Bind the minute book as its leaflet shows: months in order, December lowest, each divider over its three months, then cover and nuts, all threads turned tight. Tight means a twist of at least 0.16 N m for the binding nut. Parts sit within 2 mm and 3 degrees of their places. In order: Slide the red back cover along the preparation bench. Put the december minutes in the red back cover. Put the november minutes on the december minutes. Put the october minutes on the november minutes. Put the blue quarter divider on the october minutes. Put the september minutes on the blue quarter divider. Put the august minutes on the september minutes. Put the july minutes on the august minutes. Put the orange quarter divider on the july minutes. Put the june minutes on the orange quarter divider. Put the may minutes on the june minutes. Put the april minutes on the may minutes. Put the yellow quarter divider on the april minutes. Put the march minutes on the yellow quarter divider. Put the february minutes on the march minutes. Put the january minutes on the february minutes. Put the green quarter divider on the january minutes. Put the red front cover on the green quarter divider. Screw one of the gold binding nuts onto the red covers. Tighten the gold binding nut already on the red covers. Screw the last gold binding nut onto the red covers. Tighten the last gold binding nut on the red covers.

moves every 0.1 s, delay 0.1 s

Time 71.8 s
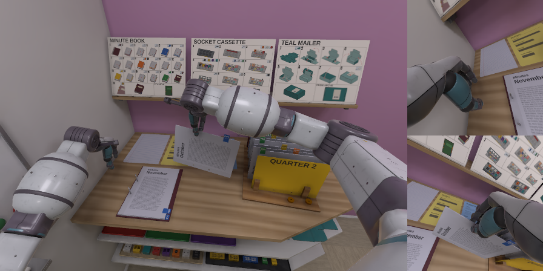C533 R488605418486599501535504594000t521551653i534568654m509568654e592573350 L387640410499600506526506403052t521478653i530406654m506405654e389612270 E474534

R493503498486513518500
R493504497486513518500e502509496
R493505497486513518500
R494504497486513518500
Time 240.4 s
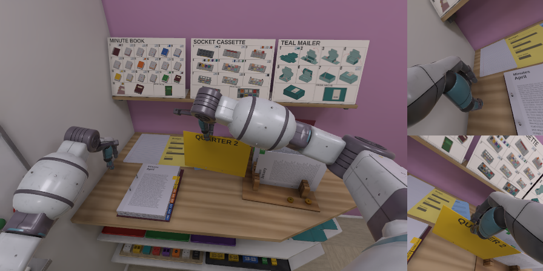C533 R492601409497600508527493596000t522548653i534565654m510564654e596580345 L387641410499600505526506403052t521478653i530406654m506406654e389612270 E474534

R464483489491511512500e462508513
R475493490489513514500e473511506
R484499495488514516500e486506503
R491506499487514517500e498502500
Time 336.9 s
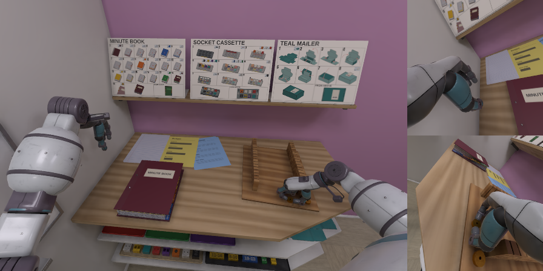C533 R596678383495600503410494543009t524536632i527578635m509554581e643610265 L387613411499600505525505403052t521478653i530406654m506406654e394607280 E474534

R496493501m500502499 L502498505e498495503
R490484502499500501500 L503496510e495489506
R479474505 L504494514e494484508
R468470506 L505494515e498484510
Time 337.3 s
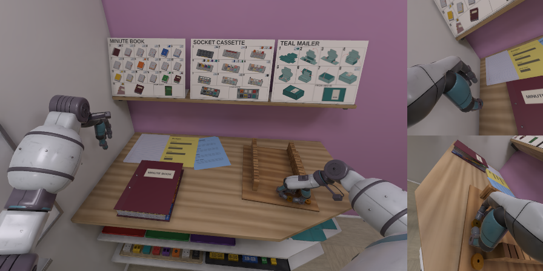C533 R593673383494600502410494544010t524536633i527577635m509555579e644608266 L388611414499600505525505403052t521478653i530406654m506406654e393603281 E474534

R457467507 L504494514
R449468509 L504495512
R444474510
R441480511 L501500502
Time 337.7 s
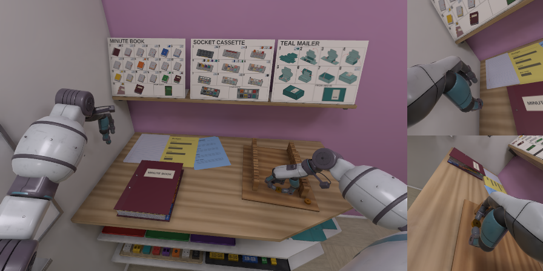C533 R574660387495600502410495544010t524536633i527577635m509556579e643605276 L390609419499600505525505403052t521478653i530406654m506406654e394599286 E474534

R438488510 L499501500
R437494511
R436498511501501501500
R435500512e466523529
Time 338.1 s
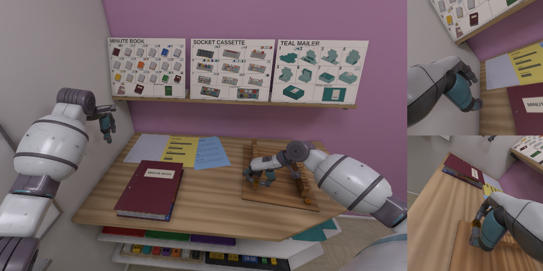C533 R549656391495600502410495544010t524536633i527577635m509556579e635608290 L390609419499600505525505403052t521478653i530406654m506406654e394599285 E474534

R435501512e461526529
R434501511e457526529
R434501511 L500502500500500500500
R434500512
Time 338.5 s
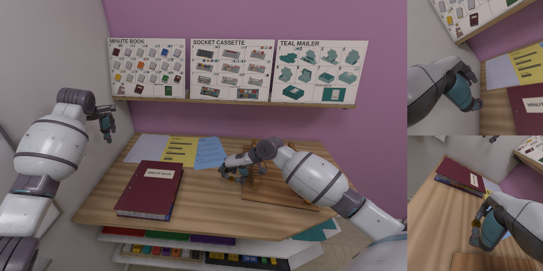C533 R521656396495600502410495544010t524536633i527577635m509556579e618618302 L390610419499600505525505403052t521478653i530406654m506406654e394599285 E474534

R435500512
R435502510
R436501511
R435500511
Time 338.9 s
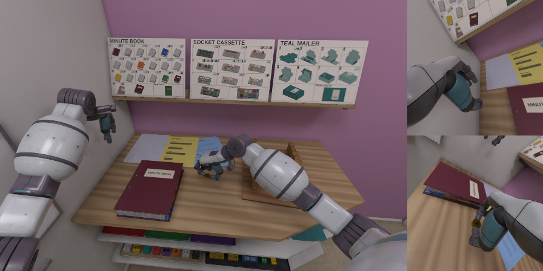C533 R494657401495600502410495544010t524536633i527577635m509556579e596625314 L390610419499600505525506403052t521478653i530406654m506406654e394599285 E474534

R435500511501500501500
R435501511
R436502511
R435501511
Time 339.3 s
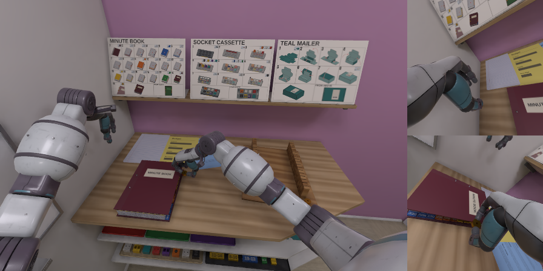C533 R467657406494600502410494544010t524536633i527577635m509556579e573628323 L390609419499600505525506403052t521478653i530406654m506406654e394599285 E474534

R435501511
R436501512t502505498m500500499
R438502511
R441503510
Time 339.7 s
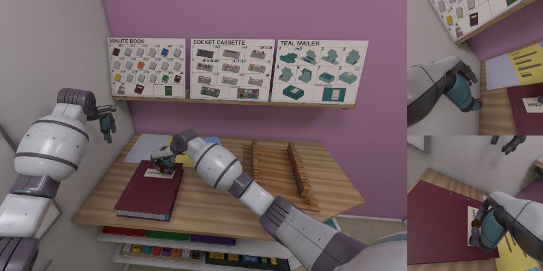C533 R440657411494600502410494544010t524536633i527577635m509556579e548625329 L390609419499600505525506403052t521478653i530406654m506406654e394599285 E474534

R447505509
R454507508
R464507506
R474507504
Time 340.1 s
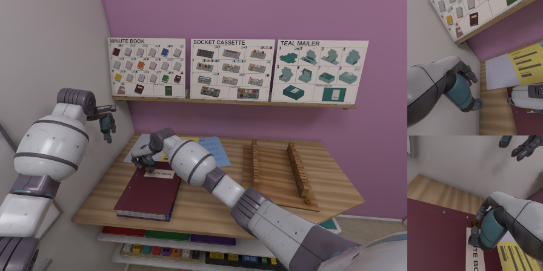C533 R417659415494600502410494544010t525536633i527577635m509556578e529620332 L390610419499600505525506403052t521478653i530406654m506406654e394599285 E474534

R487504502
hold
hold
R501501500
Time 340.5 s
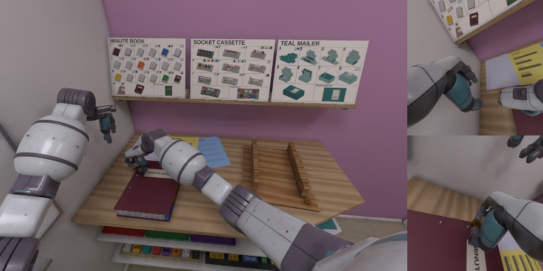C533 R413660415494600503410494544010t525536633i527577635m509556578e526619332 L390609419499600505525506403052t521478653i530406654m506406654e394599285 E474534

hold
hold
hold
R500501500 L499500500
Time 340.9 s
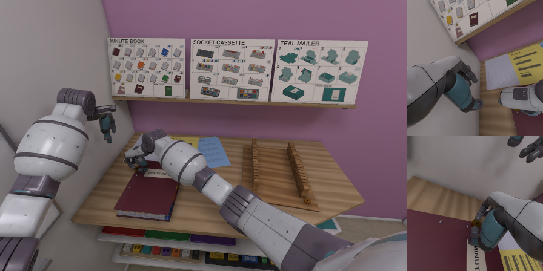C533 R413661415494600503411493544010t525536633i527577635m509556578e526620332 L390609419499600505525506403052t521478653i530406654m506406654e394599285 E474534

hold
hold
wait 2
R499501499
R498502498
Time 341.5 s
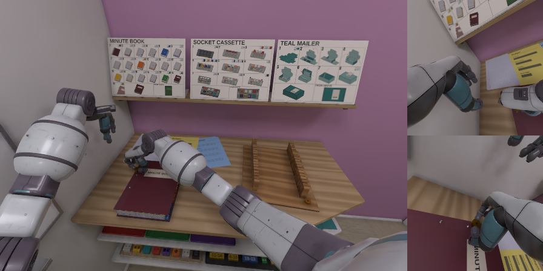C533 R413661415494600503411493544010t525536633i527577635m509556578e526620332 L389609419499600505525506403052t521478653i530406654m506406654e394599285 E474534

R497503497
R498503497
R498503497
R498503498
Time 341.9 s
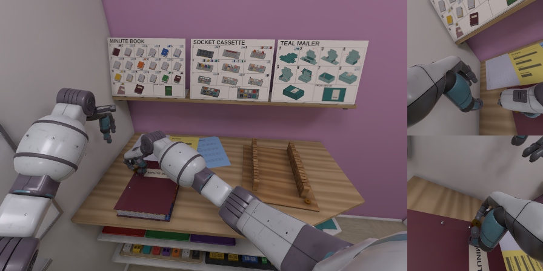C533 R412662414494600503411494544010t525536633i527577635m509556578e525620331 L389609419499600505525506403052t521478653i530406654m506406654e394599285 E474534

R497503498
R498503498
R499502498
R500502499
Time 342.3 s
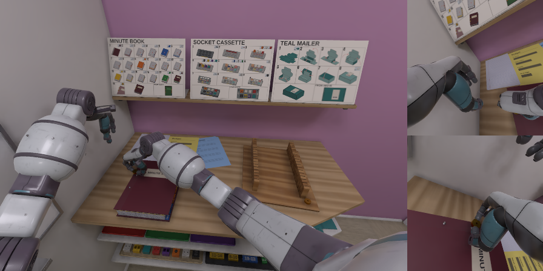C533 R411663413494600503411494544010t525536633i527577635m509556578e525621331 L389609419499600505525506403052t521478653i530406654m506406654e394599285 E474534

R500502500
R500502500
R500502500
hold
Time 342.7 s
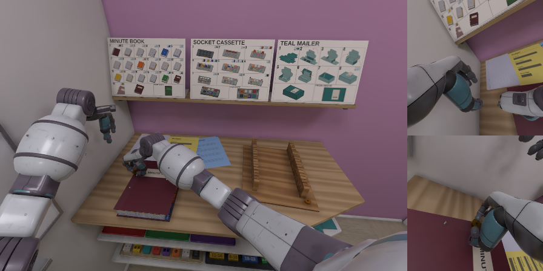C533 R411664413494600503411494544010t525536633i527577635m509556578e525621331 L389609420499600505525506403052t521478653i530406654m506406654e394599285 E474534

R500502500
hold
R500502500
R499502500
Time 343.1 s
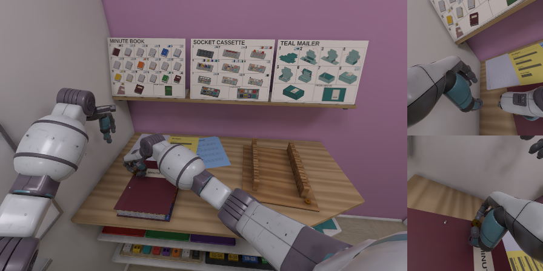C533 R411665413494600503411493544010t525536633i527577635m509556578e525621330 L389609419499600505525506403052t521478653i530406654m506406654e394599285 E474534

R500502500
R500502500
hold
R500500500
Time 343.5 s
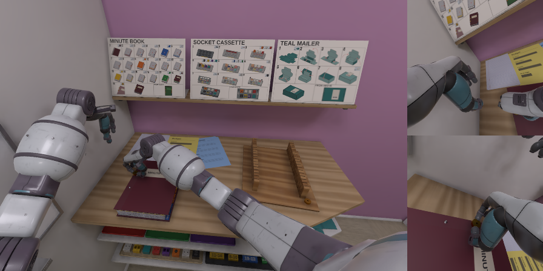C533 R411666413494600503411493544010t525536632i527577635m509556578e525621330 L389609420499600506525506403052t521478653i530406654m506406654e394599285 E474534

hold
hold
hold
hold
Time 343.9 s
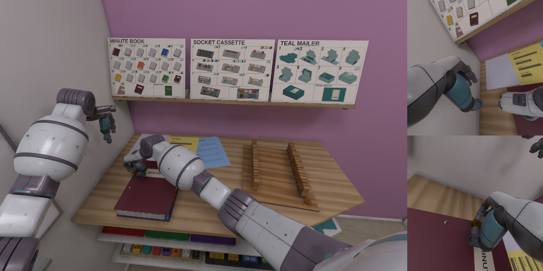C533 R411666413494600503411494544010t525536632i527577635m509556578e525621330 L389610419499600505525506403052t521478653i530406654m506406654e394599285 E474534

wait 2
R500499500
hold
R501498500
R501498499
R501499499
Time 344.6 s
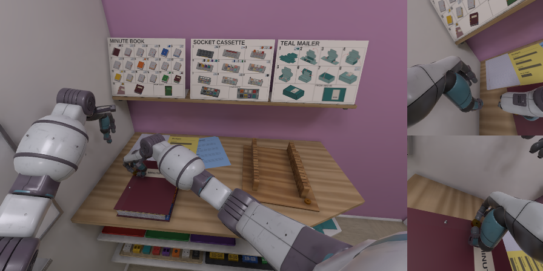C533 R411665413494600503411494544010t525536633i527577635m509556578e525621330 L389609419499600505525506403052t521478653i530406654m506406654e394599285 E474534

R501501499
R501501500
R501501500
R500501500
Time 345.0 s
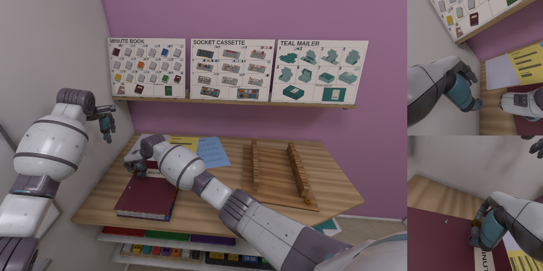C533 R412665413494600503411493544010t525536633i527577635m509556578e525622330 L389609419499600505525506403052t521478653i530406654m506406654e394599285 E474534

R500502500
R500502500t500505498
R500503500
R500503500
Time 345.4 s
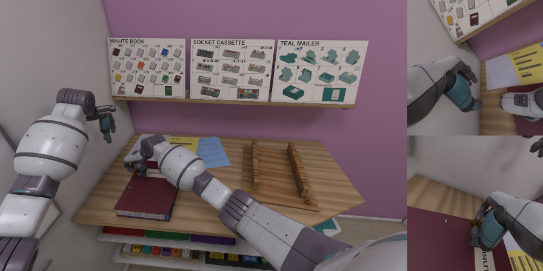C533 R412666413494600503411493544010t525536632i527577635m509556578e525622330 L389609420499600505525506403052t521478653i530406654m506406654e394599285 E474534

R500500500 L500500500
hold
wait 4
R500499499t500504499
R500499497t500502499i500497499
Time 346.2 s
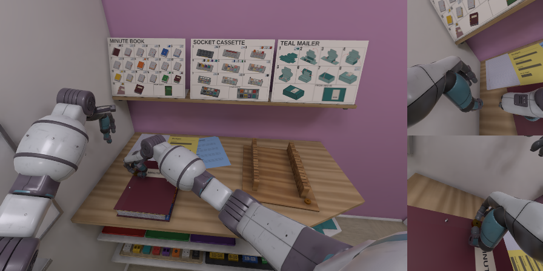C533 R412666413494600503411493544010t525536632i527578635m509556578e525622330 L389610419499600505525506403052t521478653i530406654m506406654e394599285 E474534

R499500493t500499500i500499500
R499501487i500500499
R501502480i500500499
R505501479t500498500i500500499
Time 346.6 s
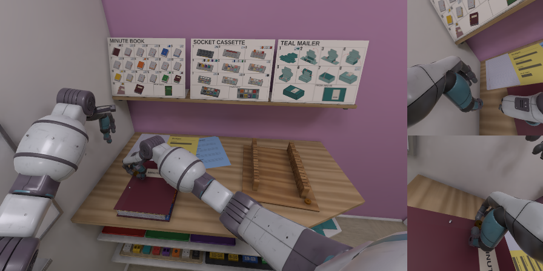C533 R411666408494600503411494544011t524536632i526579635m509556578e527624328 L389610419499600505525506403052t521478653i530406654m506406654e394599285 E474534

R506500494t500497500i500503500m500499502
R506500513i500505500m500499507
R507501522t500499501m500499510
R511501523
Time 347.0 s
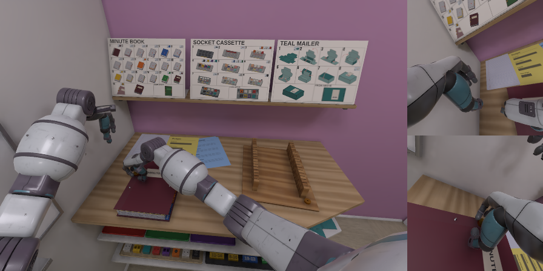C533 R413666410494600503410493544017t524533633i527585635m509554585e528624329 L389609420499600506525506403052t521478653i530406654m506406654e394599286 E474534

R516501522i499499500m500500505
R516502519i499496499
R498500518i499495499
R479499516500500500500m500500501
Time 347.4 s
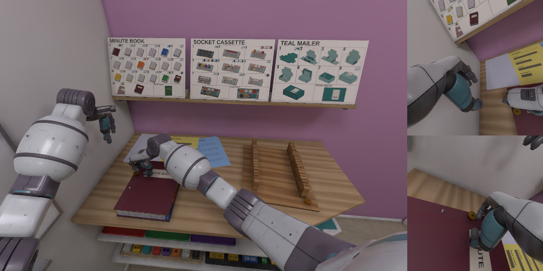C533 R417667418494600502411494544016t524533633i525584635m509554590e527621331 L389610419499600505525506403052t521478653i530406654m506406654e393599285 E474534

R475499501i500499500m500500502
R485502485m500500502
R492502477i500501500m500500502
R490498478
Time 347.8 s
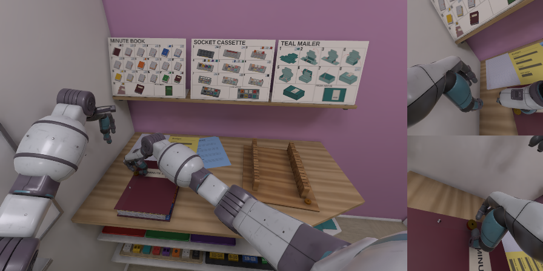C533 R411667415495600502410494544016t521532633i526583635m509554592e524620331 L389610419499600505526505403052t521478653i530406654m506406654e395599285 E474534

R483498478
R481499480t504502499
R500500482
R522501486t500501499
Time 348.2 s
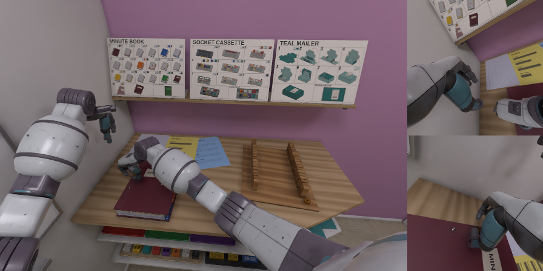C533 R407666407494600503410494544016t525533633i526584635m509554592e524624328 L390610420499600506526506403052t521478653i530406654m506406654e395599285 E474534

R526501500t499500500
R515499515
R509499522
R509501522m500500501
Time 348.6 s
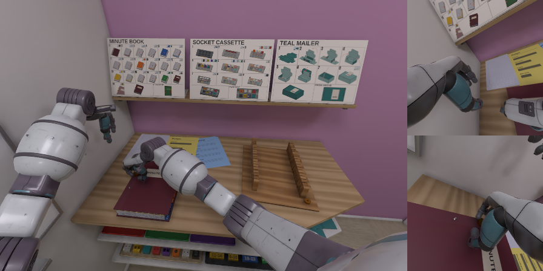C533 R413666410494600503410493544017t524533633i526587636m509554592e527624329 L389609420498600506525506403052t521478653i530406654m506406654e394599286 E474534

R515502521i500496499
R516501519i500494499
R499500518
R479498517
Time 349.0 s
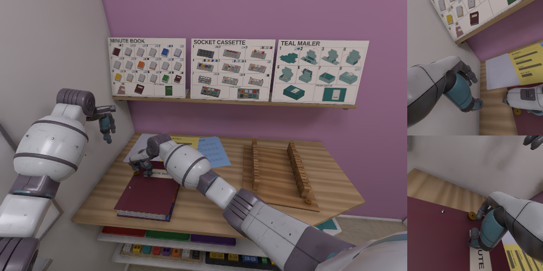C533 R417667418494600502410494544015t524533633i526583635m509554593e526620331 L389609419499600505525506403052t521478653i530406654m506406654e393599285 E474534

R476499501i500501500
R486501485
R491503477
R490498477t502500500
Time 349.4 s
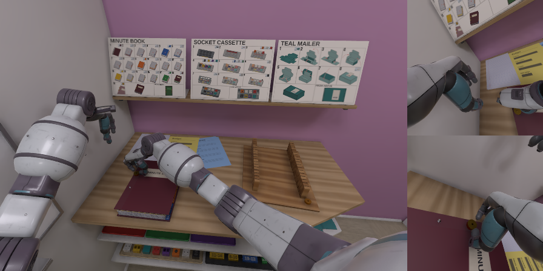C533 R411667415495600502410494544016t521532633i526584635m509554593e523620331 L389610419499600505526505403052t521478653i530406654m506406654e395599285 E474534

R483499478
R481500480t504502499
R499500482
R522500486t500501500
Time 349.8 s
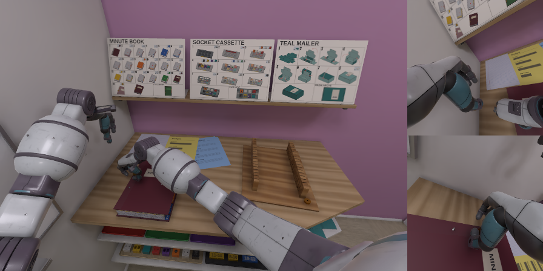C533 R409667406495600503410494544016t525533633i526584635m509554593e525624328 L389610420499600505526506403052t521478653i530406654m506406654e395599285 E474534

R526501500t499500500
R516499515
R509499522
R509501522
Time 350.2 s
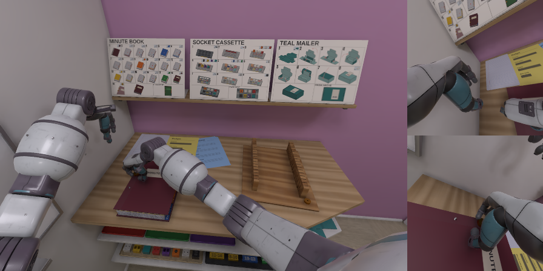C533 R414666411494600503410494543017t524533633i526587636m509554593e528624329 L389609420499600506525506403052t521478653i530406654m506406654e394599286 E474534

R515501521
R516501519i500495499
R499500518
R479499516i500497499
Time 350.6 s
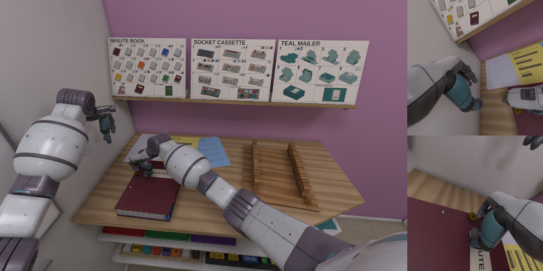C533 R417667418494600502410494544016t524533633i526583635m509554593e526621331 L389610419499600505525506403052t521478653i530406654m506406654e394599285 E474534

R476499502i500500499
R485501485i500501500
R491502477
R489499477
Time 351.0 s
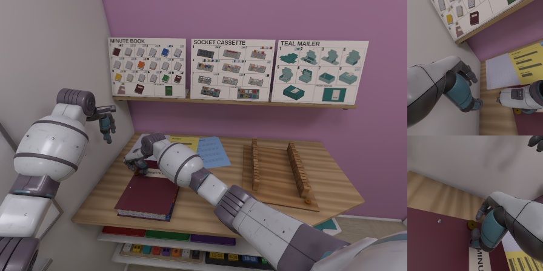C533 R411667415495600502410494544016t520532634i526583635m509554593e523620331 L389610419499600505526505403052t521478653i530406654m506406654e394599285 E474534

R482499477t505501499
R481500480
R500500483t503502499
R522501486t500501500
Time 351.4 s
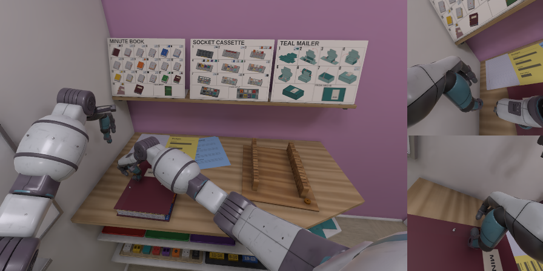C533 R409667406495600503410494544015t526533633i526584635m509554593e525624328 L389610420499600505526506403052t521478653i530406654m506406654e395599285 E474534

R526501500t499500500
R516498514
R509498522
R509502521
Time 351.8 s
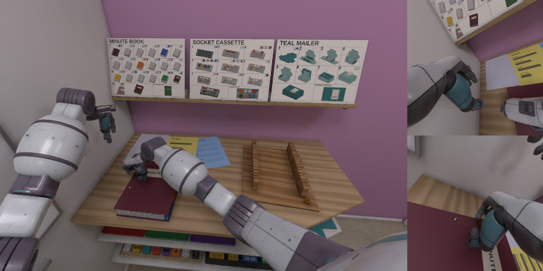C533 R413666410494600503410493544016t524533633i526585636m509554593e527624329 L389609420498600506525506403052t521478653i530406654m506406654e393599286 E474534

R514502521
R515502519i500496499
R499500519
R480499517i500496499
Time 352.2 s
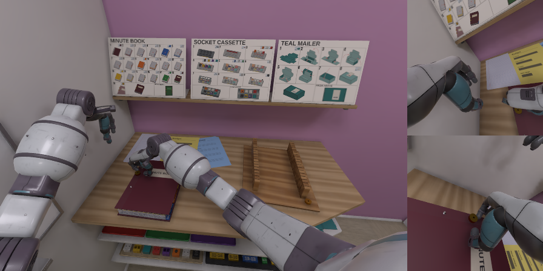C533 R417667418494600502410494544016t524533633i526584635m509554593e526621331 L389610419499600505525506403052t521478653i530406654m506406654e394599285 E474534

R476498501i500499500
R486501485i500501500
R491503477e507511493
R488500475
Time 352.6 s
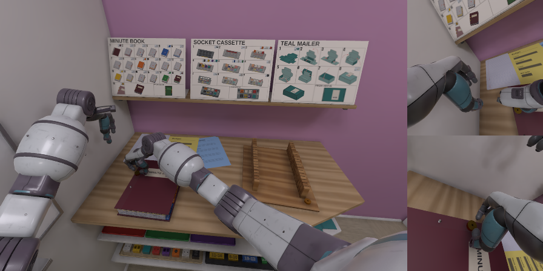C533 R411667415495600502410494544016t520532633i526583635m509554593e524620331 L389610419499600505526505403052t521478653i530406654m506406654e394599285 E474534

R481499476t505501500
R479500481t505502499
R496500493
R516501503t500501500
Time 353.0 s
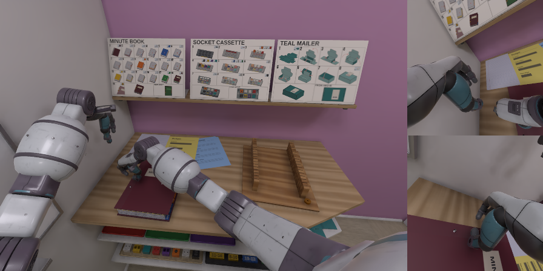C533 R406667408495600503410494544016t526533633i526584635m509554593e523622329 L390610420499600506526506403052t521478653i530406654m506406654e395599286 E474534

R522500511t498500500
R514499513
R505499508
hold
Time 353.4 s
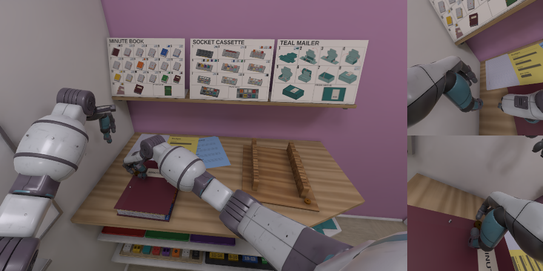C533 R412666412494600502410494544016t524533633i526584635m509554593e525622330 L389609420498600506525506403052t521478653i530406654m506406654e393599285 E474534

R498501500
hold
R501499500
R502500496
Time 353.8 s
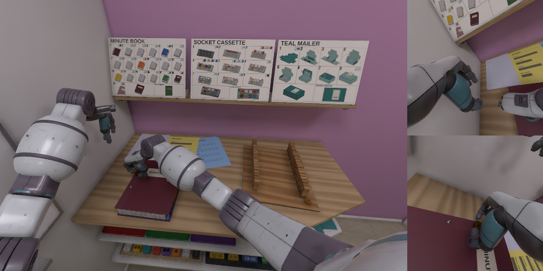C533 R412666412494600502410494544016t524533633i526584635m509554593e526622330 L389609419499600506525506403052t521478653i530406654m506406654e394599285 E474534

R502500492
R503500485
R504500482
R505501494
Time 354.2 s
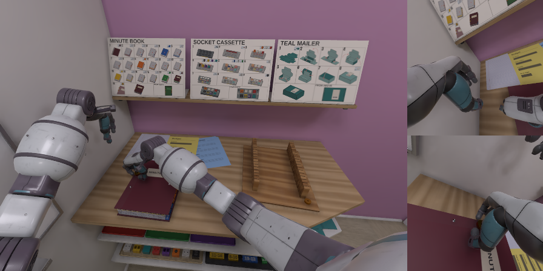C533 R413666406494600503410494544016t524533633i526584635m509554593e530625328 L389610419499600505525506403052t521478653i530406654m506406654e394599285 E474534

R505500512
R507500522
R511501523
R517501522
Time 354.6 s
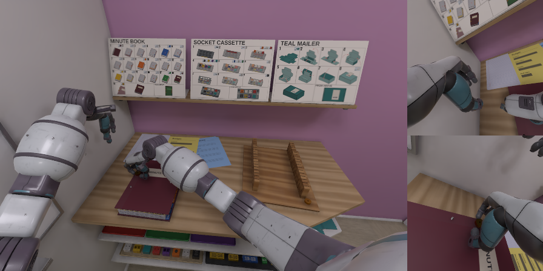C533 R416666414495600502410494544018t524533633i525588636m509554593e529622330 L389610420499600506526506403052t521478653i530406654m506406654e395599285 E474534

R516501518500501500500i500495499
R498500518
R477499516
R475499502i500501500
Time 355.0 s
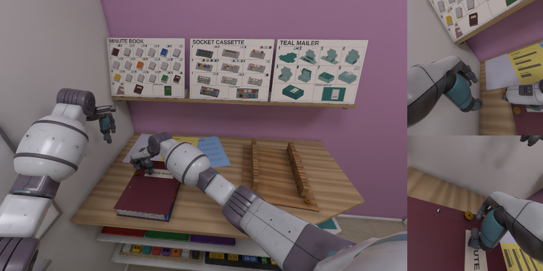C533 R414666421494600502411494544015t524533633i526583635m509554593e523618333 L389609420498600506525506403052t521478653i530406654m506406654e393599285 E474534

R486501486i500501500
R492502477
R490499477
R483499478t504500500
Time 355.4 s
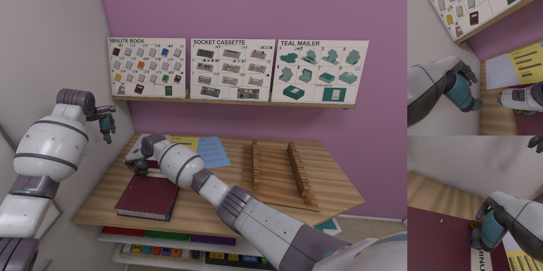C533 R410666414494600503411494544017t521532634i526584635m509554593e523621331 L389609419499600505525506403052t521478653i530406654m506406654e393599285 E474534

R481500480t505501499
R498500482t503502499
R521501485
R526501500t499500500
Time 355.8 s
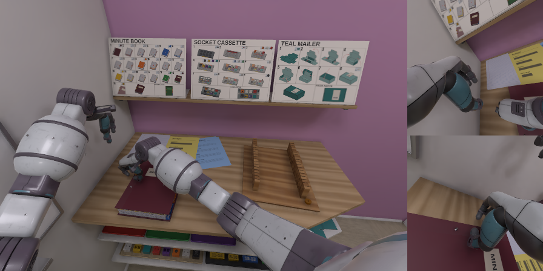C533 R413667406495600503411494544016t526533633i526584635m509554593e529625328 L389610419499600505526505403052t521478653i530406654m506406654e395599285 E474534

R516499515
R509498522
R510501522
R515502521
